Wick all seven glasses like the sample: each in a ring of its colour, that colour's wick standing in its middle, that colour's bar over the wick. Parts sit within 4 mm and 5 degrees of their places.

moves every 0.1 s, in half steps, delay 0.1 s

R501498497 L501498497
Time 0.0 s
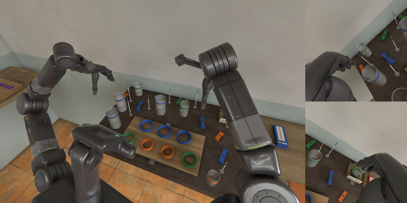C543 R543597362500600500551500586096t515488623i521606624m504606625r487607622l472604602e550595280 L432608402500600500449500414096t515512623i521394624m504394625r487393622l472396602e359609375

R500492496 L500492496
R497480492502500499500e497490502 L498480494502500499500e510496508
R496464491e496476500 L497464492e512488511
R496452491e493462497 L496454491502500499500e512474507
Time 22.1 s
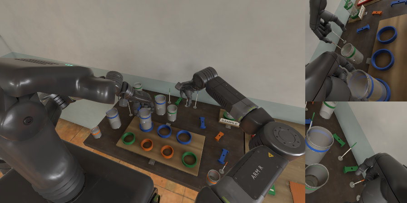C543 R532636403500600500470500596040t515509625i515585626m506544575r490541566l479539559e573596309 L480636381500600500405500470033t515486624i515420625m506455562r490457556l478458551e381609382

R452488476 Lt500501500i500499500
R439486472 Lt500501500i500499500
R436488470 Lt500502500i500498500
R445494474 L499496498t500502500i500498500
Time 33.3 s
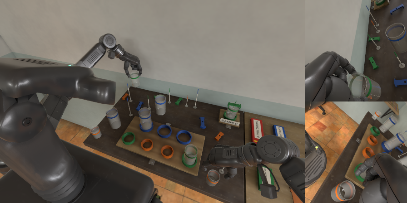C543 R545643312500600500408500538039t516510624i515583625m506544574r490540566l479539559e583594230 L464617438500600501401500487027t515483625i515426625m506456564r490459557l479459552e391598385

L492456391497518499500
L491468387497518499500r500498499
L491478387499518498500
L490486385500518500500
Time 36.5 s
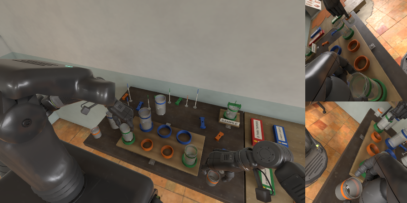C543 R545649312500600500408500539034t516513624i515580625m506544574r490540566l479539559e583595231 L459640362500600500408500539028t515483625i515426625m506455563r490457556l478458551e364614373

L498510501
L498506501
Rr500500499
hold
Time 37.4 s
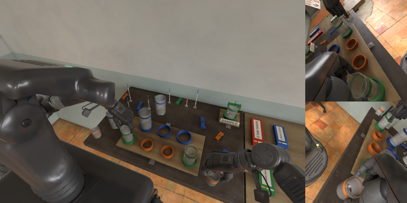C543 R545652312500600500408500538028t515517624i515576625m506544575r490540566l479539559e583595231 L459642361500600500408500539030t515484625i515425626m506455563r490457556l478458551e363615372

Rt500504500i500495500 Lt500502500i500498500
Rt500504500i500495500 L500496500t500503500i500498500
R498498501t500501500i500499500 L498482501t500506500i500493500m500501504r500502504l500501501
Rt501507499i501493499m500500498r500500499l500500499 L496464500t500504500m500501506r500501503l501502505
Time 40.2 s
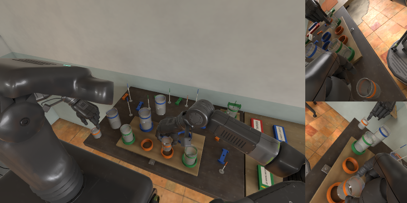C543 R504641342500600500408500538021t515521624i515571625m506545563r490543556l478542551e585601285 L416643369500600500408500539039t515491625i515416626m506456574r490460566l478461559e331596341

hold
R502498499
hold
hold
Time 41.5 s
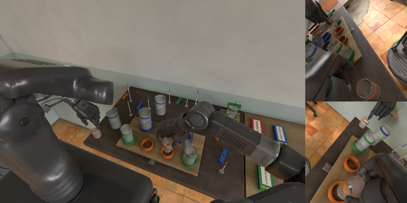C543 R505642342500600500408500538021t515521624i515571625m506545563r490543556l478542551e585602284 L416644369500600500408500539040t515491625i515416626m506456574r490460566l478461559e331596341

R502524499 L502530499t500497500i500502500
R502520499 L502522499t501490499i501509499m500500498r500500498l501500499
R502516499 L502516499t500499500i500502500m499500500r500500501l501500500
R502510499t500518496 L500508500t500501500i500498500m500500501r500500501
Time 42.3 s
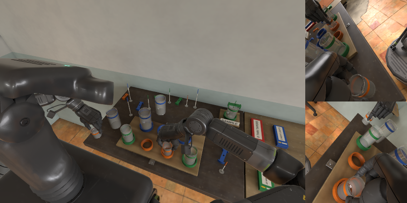C543 R504649342499600500408500538021t514521624i515571625m506545563r490543556l478542551e585605283 L417652369500600500408500539034t515487625i515419625m506456574r490460566l479461559e331597341

hold
Rt501513497i502487497 L502500499t500496500i500503500
Rt500505499i500495499 Lt500494500i500505500
Rt500499500i500501500 Li500505500
Rt500499500i500501500 Lt500495500i500505500
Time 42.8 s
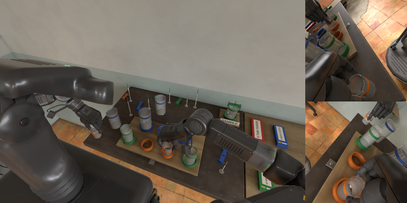C543 R505649342500600500408500538023t514521624i515572625m506545563r490543556l478542551e585605283 L417652369500600500408500539028t515483625i515423626m506456574r490460566l479461559e331597341

Rt500498500i500502500 Lt500496500i500505500
R500494500t500498500i500502500 Lt500496500i500505500
R500478500500502500500t500495500i500505500m500500502r500499501l500499501 Lt500498499i500503499
R500458504500504500500t501490500i500510500m500499506r500500503l500500503 Lt500491498i501509498m500500498r500500498l500500499
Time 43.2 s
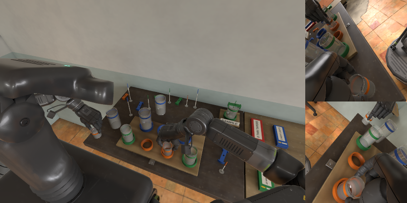C543 R504648342500600500408500539027t514518624i515575625m506545563r490543556l478542551e585605283 L417652369500600500408500539024t515480625i515427626m506456574r490460566l479461559e331597341

R501438523500510500500t501487500i500513500r500499504l500499504 Lt501485497i502515497m500500497r500500497l500500497
R498426549500518500500m500500506r500497504l501497504e490462540 Lt501483496i502516496m500500497r500500497
R492436576500522500500m500500506r500498505l501497504e480464561 Lt502482496i502517496m500500497r500500497l501500497
R491456596500522500500t500499500r500499505l501499504e472474571 L500496500m500500497r500500497
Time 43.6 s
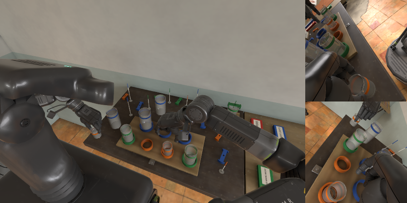C543 R504636349500600500412500547046t515505624i515588625m507544570r490540561l478539556e584600287 L417652369500600500408500539021t515479624i515428625m507456571r490460563l479461556e331597341

R492472610500522500500r500501503e465482575 L502480499m500500497r500500497l500499498
R493482611500522500500m500500501r500500502 L506458498m500500497r500500497l500500498
R493486611500524500500l500500501 L522434493
R492486610502524499500 L540420488m500500497r500499497l500499498
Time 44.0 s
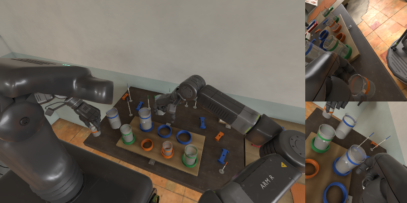C543 R502630372500600499420500560046t515505624i515588625m506544574r490540565l479539559e578595303 L417646369500600500408500539021t515479624i515429625m507456567r490460559l479460554e331597341

R492484610502522499500r500500501 L560420483
R492486610502522499500e446482564 L576428477m500500497e553532575
R493488604503522501500e444482557 L588442474m500499498r499499499l500499499e568530587
R496492593503520501500 L595450474e583526592
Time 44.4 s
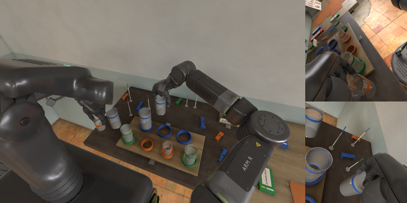C543 R500627395500600499431501573046t515505624i515588625m506544574r490540566l479539560e567593317 L430631366500600500408500539022t515479624i515429625m507456564r490459557l479459552e338602352

R497504566502516499500 L598456470e595518589
R499518539502512499500 L599460469m500500499r500499499e602506581
R501516513 L599464469
L601470468
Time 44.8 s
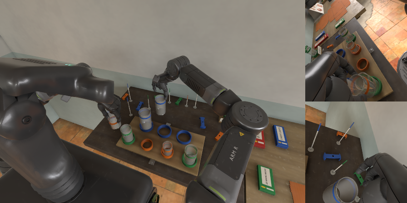C543 R499629408500600499439501579046t515505624i515588625m506544574r490540566l479539560e558591325 L451622361500600500408500539022t515479624i515429625m507455563r490458556l478458551e357606371

R502498496 L602482470
L600500471
L590530473
L576556477
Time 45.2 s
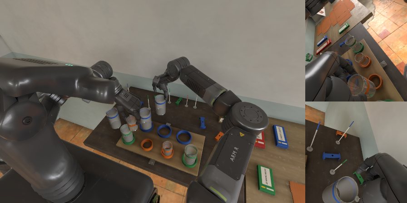C543 R499630408500600499439500579046t515505624i515588625m506544574r490540566l479539560e558592325 L472621355499600500408499539022t515479624i515429625m507455562r490458556l478458551e380605382

L553576483
L528580489e511540495
L511568495
L502548499
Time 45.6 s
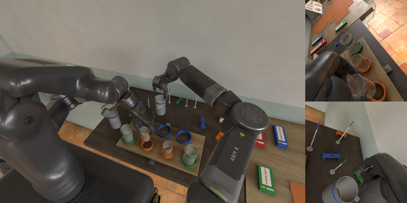C543 R500630408500600500439500579046t515505624i515588625m506544574r490540566l479539560e558592325 L482636352499600500408499539022t515479624i515429625m507455562r490458556l478458551e390612383

L499524498
hold
hold
hold
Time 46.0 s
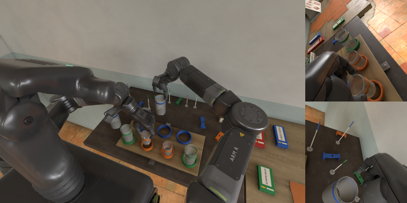C543 R499629408500600500439500579046t515505624i515588625m506544574r490540566l479539560e558592325 L482641352500600500408500539022t515479624i515429625m507455562r490458556l478458551e389616382

hold
R499498498
R496498498
L498498497
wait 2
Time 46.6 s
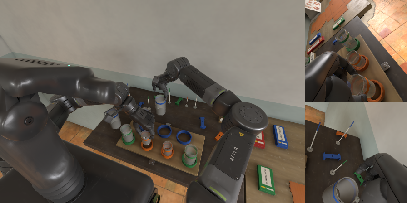C543 R499630408500600499439500579046t515505624i515588625m506544574r490540566l479539560e558592326 L482641352500600500408500539022t515479624i515429625m507455562r490458556l478458551e389616382

Lt503482496r500499500
R501500497 L502500499
R501514497 L502512499
R501528497 L501524497
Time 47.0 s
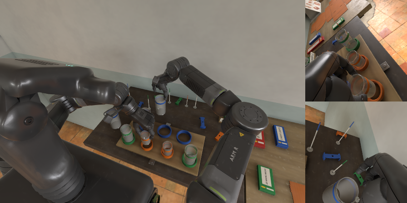C543 R499630408500600500439500579046t515505624i515588625m506544574r490540566l479539560e558592326 L481641352500600500408500539022t516479624i515429625m507455562r490457556l478458551e389616382

R502534499 L499526498
R501530497 L499522498
R501522497 L501518497
R499516498 L500516496
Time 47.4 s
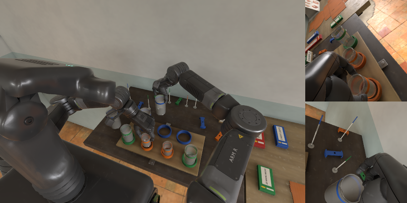C543 R499636408500600499439500579046t515505624i515588625m506544574r490540566l479539560e558596325 L481646352500600500408500539022t516479624i515429625m507455562r490457556l478458551e388619381

L501510497
L499506498
hold
hold
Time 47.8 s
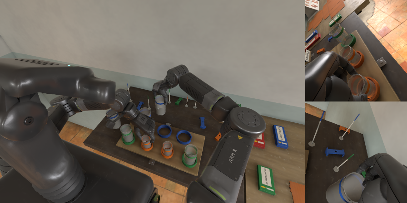C543 R499638408500600500439500579046t515505624i515588625m506544574r490540566l479539560e558597325 L482649352500600500408500539022t516479624i515429625m507455562r490457556l478458551e387620381

R501498497
hold
Rt500503500i500497500 Lt501487497i501513497
Rt500505500i500495500 Lt500496499i500504499
R501500497i500495500 Lt500501500i500499500
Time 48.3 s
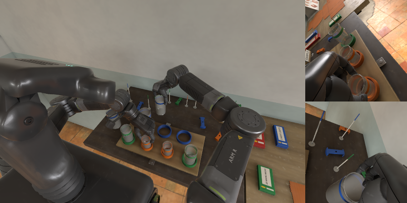C543 R499638408500600500439500579044t515507624i515587625m506544574r490540566l479539560e558597325 L481649352500600500408500539022t516479624i515428625m507455562r490457556l478458551e387620381

Rt500504500i500495500 Lt500501500
Rt500504500i500495500 Lt500501500i500498500
Rt500504500i500495500 Lt500502500i500498500
Rt500503500i500495500 L501496497t500505500i500495500m500500502r500501501l500501501
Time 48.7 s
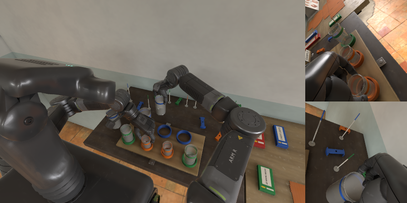C543 R499639408500600500439500579036t515511624i515581625m506544574r490540566l479539560e558597325 L481649352500600500408500539025t516481624i515426625m507455562r490457556l478458551e387620381

L501480497t500511500i501489500m500501506r500500503l500500503
Rt501509499i501490499m500500498r500500498l500500498 L499460498500498500500t499512500i500487500m500502507r500501504l500502505
Rt501516498i502484498m500500497r500500497l501500497 L493436504500492500500m500501507l500501503
Rt501517498i502484497m500500497r500500497 L483420511500486500500m500500505r500503504l501502504
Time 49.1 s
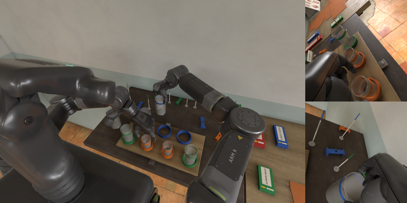C543 R499639408500600500439500579034t515512624i515579625m506544573r490540565l478539559e558597325 L481644352500600500407500538042t515492624i515413625m507457569r490458560l478460555e388618381

Rt501519498i502482497m500500497r500500497l501501497 L462424527501480502500t500502500m500499504r500502504
R500494496m500500497r500500497 L442440542500478500500r500502503l501501503
R500480496m500500497r500500497l500500498 L426460555500476500500r500500502
R503462491t501519497m500500497r500500497l500500498 L419476562500476500500r500500502
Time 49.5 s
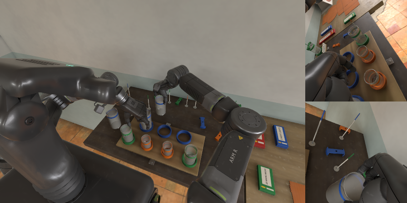C543 R499638407500600499439500579033t515513624i515578625m507544569r490540561l479540555e558597325 L472630359500600500403500524047t515495624i515411625m507456574r490461564l479461559e381610382

R517454468 L418486560498476501500e406482458
R533458441m500500497r500501497l500501498 L418490560499476503500r500499501
R548468419 L419490562501474502500
R553478409e567490426 L422494560501476502500
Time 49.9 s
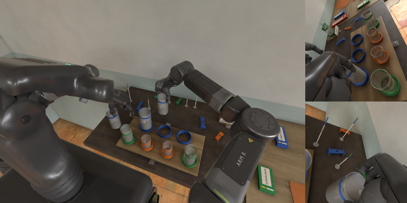C543 R504630400500600500439500579033t515513624i515578625m507544565r490541558l479540553e563594320 L455627372500600500400500507047t515495624i515411625m507456574r490460566l479461559e361606373

R555482405500500500500m500501498r499501499l500501499e563492421 L425494558500478500500
R553482404e561496413 L433498551500480500500
R553484404e554498410 L452510536501484502500
R554484406r500501499e545498411 L473518520501488502500
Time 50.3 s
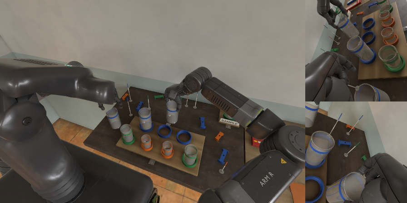C543 R515627380500600501439500580033t515513624i515578625m507545563r490542557l478541552e577592304 L440627384500600500400500491047t515495624i515411625m507456574r490460566l479461559e347604363

R549486414e537498414 L490514506
R546492423
R531504444 L501500497
R517516468
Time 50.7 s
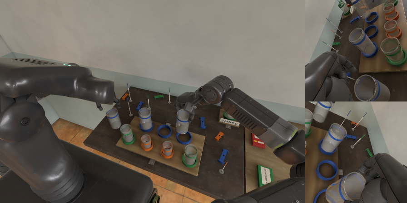C543 R524625364500600501439499580033t515513624i515578625m507545563r490542556l478542551e585592286 L438629386500600500401500487047t515495624i515411625m507456574r490460566l479461559e344603359

R506514487
L500498500
hold
hold
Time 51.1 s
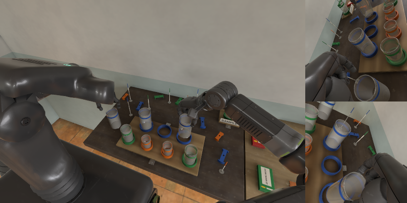C543 R526628361500600500439500579033t515513624i515578625m507545563r490542556l478542551e586594281 L438629386500600500401500487047t515495624i515411625m507456574r490460566l479461559e344603359

R502510499 L501514497
R502524499 L501530497
R502528499 L501536497
R502522499500500500500 L501530497
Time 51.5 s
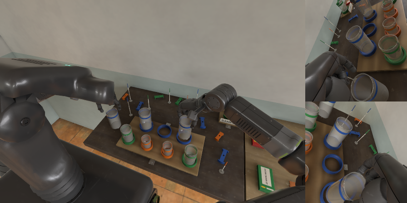C543 R526630361500600500439500579033t515513624i515578625m507545563r490542556l478542551e587595281 L438633386500600500401500487047t515495624i515411625m507456574r490460566l479461559e344604359

R501518497 L499522498
R499514498 L499516498
R499510498
R499506498
